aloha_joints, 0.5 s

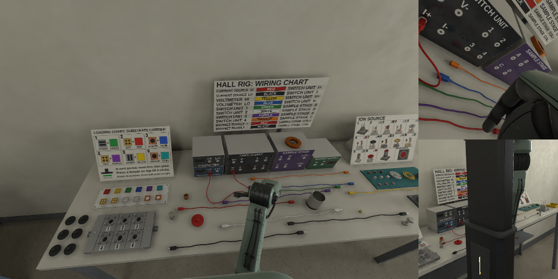R joints -68 8 118 -18 -88 -2, 328 452 115, 24 -12 -96, 51 86 2, 10, tips 19 35 149, 21 76 150, 8 52 89, -13 49 79. Torso joints 704. Base. Head 86 42. Camera 36 84 841, 5 74 -67, 100 -7 0
[-1.188, 0.133, 2.061, -0.310, -1.538, -0.034, 0.09, 0.019, 0.035, 0.149, 0.021, 0.076, 0.150, 0.008, 0.052, 0.089, -0.013, 0.049, 0.079, 0.704, 0.000, 0.000, 0.000, 1.499, 0.732]

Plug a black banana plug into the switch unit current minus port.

[-0.986, 0.025, 2.128, -0.146, -1.347, -0.544, 0.08, 0.020, 0.035, 0.149, 0.021, 0.075, 0.150, 0.008, 0.052, 0.089, -0.013, 0.049, 0.079, 0.704, 0.000, 0.000, 0.000, 1.499, 0.732]
